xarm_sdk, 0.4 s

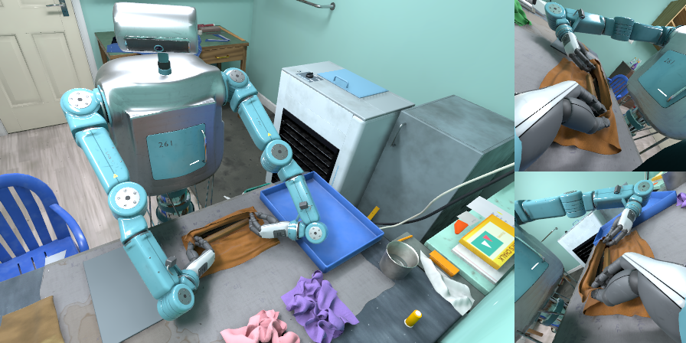R 401 -62 46, -97 8 -24, 12 98 -15, 0, tips 15 41 124, 22 55 126, 4 53 125. L 397 164 45, -97 -5 -23, -9 98 16, 0, tips 15 -41 124, 22 -55 126, 4 -53 125. Base. Camera 945 -253 814, -62 46 -64, 53 84 9
right.set_servo_cartesian([401.4, -61.6, 46.0, -148.6, -73.4, 142.8])
right.set_gripper_position(0)
right.move_thumb(14.8, 41.2, 123.7)
right.move_index(21.8, 54.9, 125.9)
right.move_middle(4.1, 52.8, 124.6)
left.set_servo_cartesian([397.2, 164.1, 45.1, 145.1, -73.8, -141.1])
left.set_gripper_position(0)
left.move_thumb(15.3, -40.6, 124.3)
left.move_index(21.7, -54.7, 126.0)
left.move_middle(4.3, -53.2, 125.2)
base.move(0.0, 0.0, 0.0)

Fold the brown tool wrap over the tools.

right.set_servo_cartesian([402.3, -64.7, 47.0, -148.7, -73.2, 143.0])
right.set_gripper_position(159)
right.move_thumb(15.5, 31.1, 124.2)
right.move_index(21.1, 63.6, 125.5)
right.move_middle(4.2, 62.8, 124.9)
left.set_servo_cartesian([398.0, 166.4, 45.0, 145.2, -73.8, -141.4])
left.set_gripper_position(151)
left.move_thumb(15.3, -30.5, 124.4)
left.move_index(20.9, -62.7, 125.0)
left.move_middle(4.1, -62.9, 125.1)
